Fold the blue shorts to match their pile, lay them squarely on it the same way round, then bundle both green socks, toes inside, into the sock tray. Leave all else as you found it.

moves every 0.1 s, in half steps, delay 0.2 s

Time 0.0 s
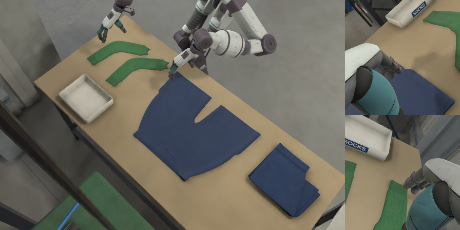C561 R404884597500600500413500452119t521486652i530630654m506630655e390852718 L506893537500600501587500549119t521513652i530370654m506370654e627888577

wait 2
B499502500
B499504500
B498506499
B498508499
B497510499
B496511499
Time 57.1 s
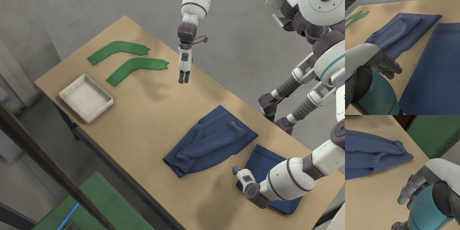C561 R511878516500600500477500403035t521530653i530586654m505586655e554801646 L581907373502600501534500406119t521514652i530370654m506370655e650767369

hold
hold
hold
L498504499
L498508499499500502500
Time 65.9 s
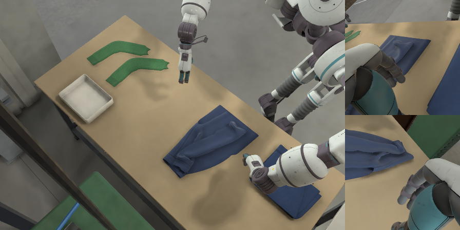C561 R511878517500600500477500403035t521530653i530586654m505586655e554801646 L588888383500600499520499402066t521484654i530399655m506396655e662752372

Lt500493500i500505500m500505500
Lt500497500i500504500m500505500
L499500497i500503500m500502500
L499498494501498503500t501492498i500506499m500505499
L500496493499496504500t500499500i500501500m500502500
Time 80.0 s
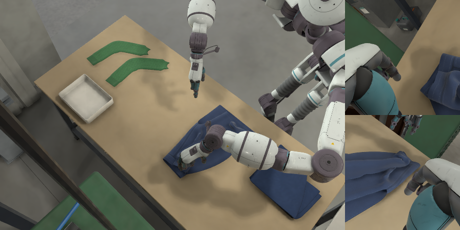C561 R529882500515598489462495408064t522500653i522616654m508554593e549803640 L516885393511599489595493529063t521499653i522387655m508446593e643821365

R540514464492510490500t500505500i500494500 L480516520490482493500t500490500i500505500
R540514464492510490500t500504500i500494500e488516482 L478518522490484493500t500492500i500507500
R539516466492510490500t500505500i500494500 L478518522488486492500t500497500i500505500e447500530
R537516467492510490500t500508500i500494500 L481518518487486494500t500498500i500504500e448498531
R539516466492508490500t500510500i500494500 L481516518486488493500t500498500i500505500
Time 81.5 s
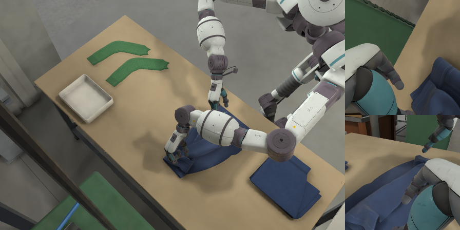C561 R560895472538586466440496420030t522522653i522591654m509554593e542827624 L502899406535587465577495563027t521476653i522411655m508446593e606826390

R532528471493508488500t500505500i501496500e506556480 L487518513486492493500t500495500i500503500
R528524473495508489500t500505500i501496500 L488514511489492495500t500495500i500503500
R523520479496506492500t500505500i501496500 L492512509491492496500t500499500
R520518484497504493500t500505500i500496500 L493510507491494496500t500495499i501507499m500500498
R515512488496504495500t500504499 L494508506492496497500t500498500i500502500m501500500
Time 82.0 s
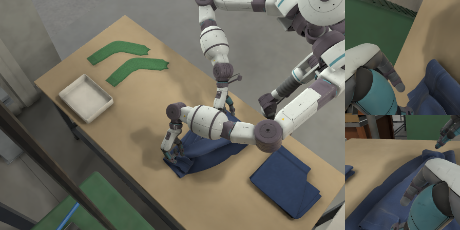C561 R569902464545580459434499425020t522529653i523586655m509554593e543840618 L499903409544580459571498570017t521469654i523416655m508446593e596829402

R510510492t501511497i501490498m500500497 Lt500498499i500503499
R506506494499502497500t500501500i500500501m499500500 L499502502498498499500t500499500i500498500m500500501
Rt500501500i500498500m500500501
R500500500500500500500t500507499i501493498m500500498
Rt499498501i499502500m500500501
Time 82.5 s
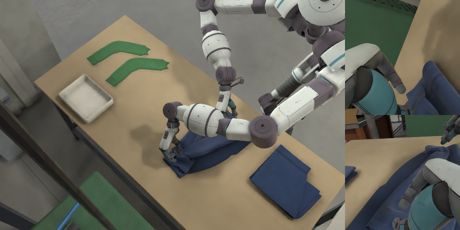C561 R572905461547577456432500427007t522538652i524578654m509554591e544847616 L498904410547577456568500573012t522466653i523421654m509446593e592830407

Ri499504501m500500501 L500502500
R500504500 L500504500
R500508500 L498508499
R500510500i500501500 L498512499
R498510499 L500512500
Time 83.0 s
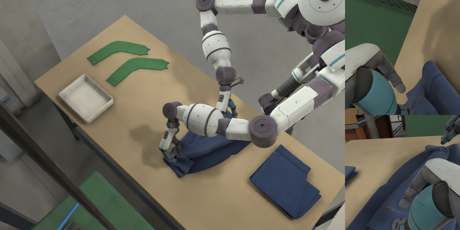C561 R572905461547577456432500427010t521536653i523580655m508554593e544847616 L498905410547577456568500573012t522465653i523419655m509446593e592830408

R498512499 L501512498
R500512500 L499512497
R502512501 L499514497500502500500
R500512500 L500512500e499500502
R498512499 L500512500e499498502
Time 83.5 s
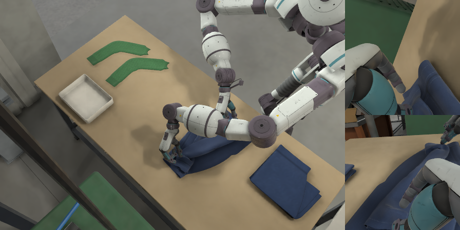C561 R572908461547577457432500427012t521535654i523581655m508554593e545849616 L498907410547577456568500573012t522465653i523419655m509446593e592832408

R500510500 L500510500
R499512502 L500514500
R499512502 L498512499
R497512501 L498512499
R500510500 L498512499
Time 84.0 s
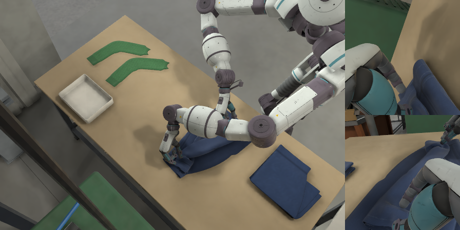C561 R572911461547577456432500427012t521535654i523581655m508554593e545850616 L498911410547577456569500573012t522465653i523419655m509446593e592833409

R500510500 L500510500
R500508500 L501508498
hold
hold
hold
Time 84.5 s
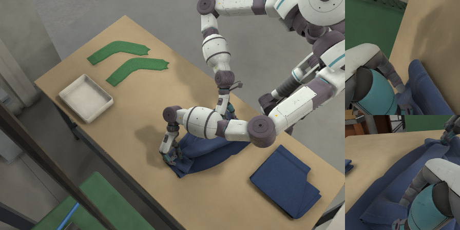C561 R572914461547577456432500427012t521535654i523581655m508554593e546852616 L498914410547577456569500573012t522465653i523419655m509446593e592834409

hold
R500502500 L500502500
R500504500 L500504500
R500504500
R500504500 L499504502
R500504500 L500504500
R500504500 L500506500
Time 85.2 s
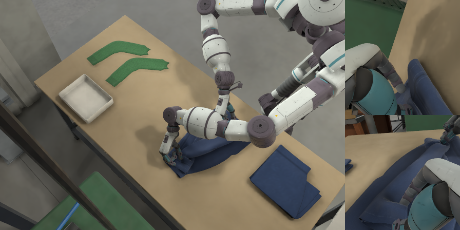C561 R572914461547577456432500427012t521535654i523581655m508554593e546852616 L498914410547577456569500573012t522465653i523419655m509446593e592835410

R500504500
R500504500
R500504500 L500502500
R500504500 L500504500
R500506500
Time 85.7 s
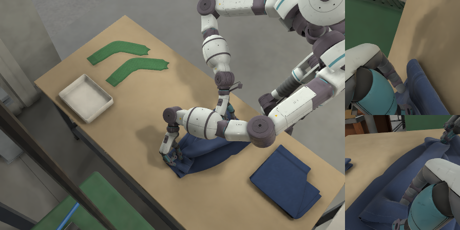C561 R572915461547577456432500427012t521535654i523581655m508554593e546853616 L498915410547577456569500573012t522465653i523419655m509446593e591835410

hold
R500504500 Li499499500
L500502500
L500504500
R498504499t500500499
hold
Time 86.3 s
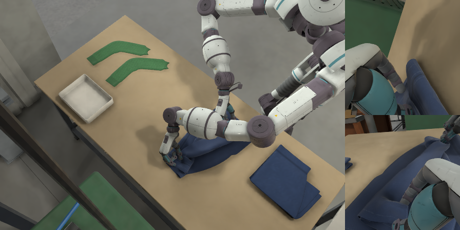C561 R572916461547577456432500427012t521535654i523581655m508554593e547853616 L498915410547577456569500573012t521465653i523419655m509446593e591836410

Ri499501500 Li500499501
R500502500
Lt500501501
Ri500499500 Lt500499500i500502500
Rt500499500 L500502500t500497500i500505499
R498502499t500509499i501491498m500500498 L502504501t501491498i502511498m500500497
R497504498t502521494i504479493m500499496 Lt502484496i503517495m500501496
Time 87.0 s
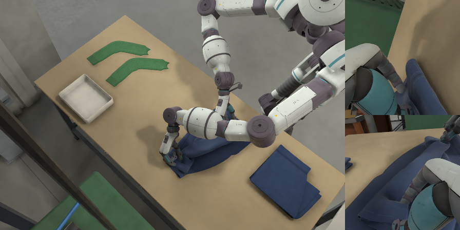C561 R572916461547577456432500427012t522535653i523581655m508554593e547853616 L498916410547577456569500573013t521465653i523419655m509446593e591836410

R498502496t503532488i505469487 L503502502t502478493i504523492m500500496
Rt503528489i505474489m500500496 L503502502500500500500t502477492i504524491m500500496
R498500499t502523491m500500496 Lt503475490i505526489m500500496
R497502498m500500496 L502504501t505475490i505525489m500500496
Rt503525490i505475489m500500496 Lt505474489i505526488m500500496
